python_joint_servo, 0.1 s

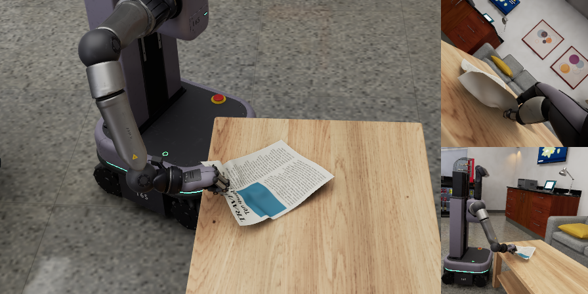R joints 144 65 -28 89 -123 62 37, 426 -382 481, 41 41 -81, 68 46 58, 0, tips 12 32 105, 14 43 105, 5 37 62, -9 34 56. Torso joints 366. Camera 1108 -1379 1699, -42 61 -67, 85 53 -5
arm.servo_j([2.516, 1.139, -0.492, 1.552, -2.149, 1.075, 0.646])
arm.gripper.move(0.000)
arm.move_thumb(0.012, 0.032, 0.105)
arm.move_index(0.014, 0.043, 0.105)
arm.move_middle(0.005, 0.037, 0.062)
arm.move_ring(-0.009, 0.034, 0.056)
torso.move(0.366)

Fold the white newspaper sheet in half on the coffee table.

arm.servo_j([2.580, 0.991, -0.566, 1.640, -2.116, 0.985, 0.673])
arm.move_thumb(0.013, 0.039, 0.102)
arm.move_index(0.015, 0.038, 0.103)
arm.move_middle(0.005, 0.037, 0.060)
arm.move_ring(-0.009, 0.034, 0.054)
